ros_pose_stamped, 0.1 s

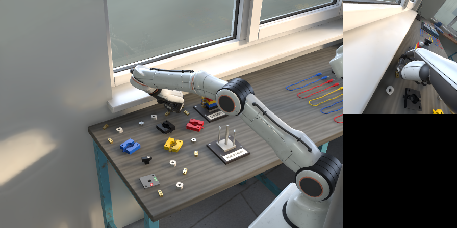R 799 -111 18, 14 -5 -99, -30 -95 1, 0, tips 47 111 134, 41 156 172, 8 57 91, -14 54 84, -31 53 77. Base. Camera -245 1021 1128, 54 -60 -59, -74 -67 0
pose: {position: {x: 0.7991, y: -0.1109, z: 0.0180}, orientation: {x: 0.986, y: -0.150, z: 0.071, w: 0.014}}
gripper: {position: 0.0000}
thumb: {thumb_x: 0.0468, thumb_y: 0.1109, thumb_z: 0.1342}
index: {index_x: 0.0406, index_y: 0.1557, index_z: 0.1723}
middle: {middle_x: 0.0078, middle_y: 0.0574, middle_z: 0.0910}
ring: {ring_x: -0.0138, ring_y: 0.0536, ring_z: 0.0836}
little: {little_x: -0.0313, little_y: 0.0530, little_z: 0.0773}
base: {forward: 0.0000, left: 0.0000, turn_left: 0.000}

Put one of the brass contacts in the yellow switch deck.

pose: {position: {x: 0.7992, y: -0.1111, z: 0.0192}, orientation: {x: 0.986, y: -0.150, z: 0.071, w: 0.013}}
thumb: {thumb_x: 0.0475, thumb_y: 0.1111, thumb_z: 0.1336}
index: {index_x: 0.0399, index_y: 0.1537, index_z: 0.1731}
middle: {middle_x: 0.0075, middle_y: 0.0569, middle_z: 0.0914}
ring: {ring_x: -0.0138, ring_y: 0.0529, ring_z: 0.0833}
little: {little_x: -0.0310, little_y: 0.0526, little_z: 0.0779}
